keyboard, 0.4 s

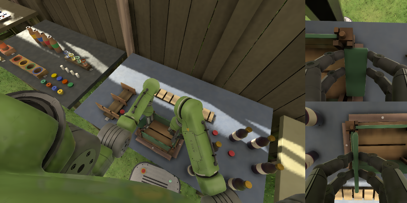R 126 640 205, 2 100 -1, -87 2 49, 2, tips 19 -8 146, 18 9 146, -18 9 146, -18 -9 146. L -68 732 290, -24 87 -43, -87 1 50, 37, tips 18 26 146, 18 -27 146, -18 -27 146, -18 26 146. Base. Camera 807, 0 85 52, 100 0 0

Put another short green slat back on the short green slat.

R> x2 L> a21 r9 w17 i2 l1 x15
